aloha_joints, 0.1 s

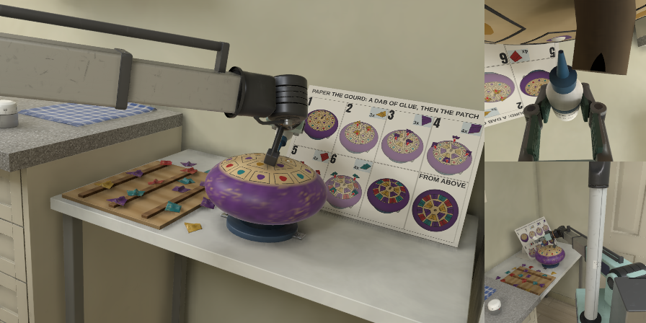R joints -22 85 172 154 66 -61 107, 805 497 996, 13 91 -40, -97 20 15, 36. Torso joints 673. Base. Camera 683 -514 1215, 3 96 -29, 100 -1 8
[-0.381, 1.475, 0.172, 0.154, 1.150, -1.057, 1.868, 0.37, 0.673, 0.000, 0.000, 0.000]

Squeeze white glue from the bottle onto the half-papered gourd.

[-0.376, 1.456, 0.160, 0.142, 1.306, -1.036, 1.671, 0.00, 0.673, 0.000, 0.000, 0.000]
